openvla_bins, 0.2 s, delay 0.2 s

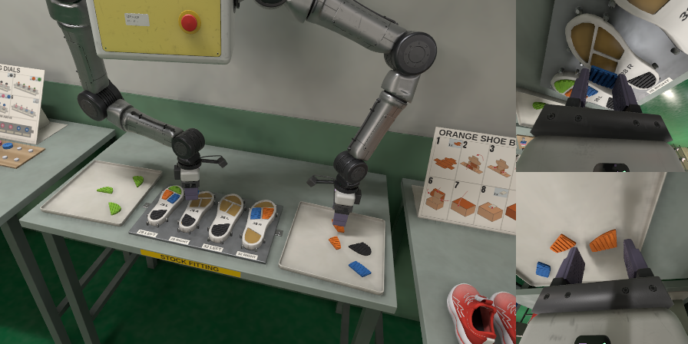R 251 129 1109, -5 83 56, 18 -54 82, 64. L -209 61 1139, -5 83 56, 14 56 -82, 40. Base. Camera 767, 5 -83 -55

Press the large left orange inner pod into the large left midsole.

128 128 128 128 128 128 174 128 128 128 128 128 128 79 128 128 128
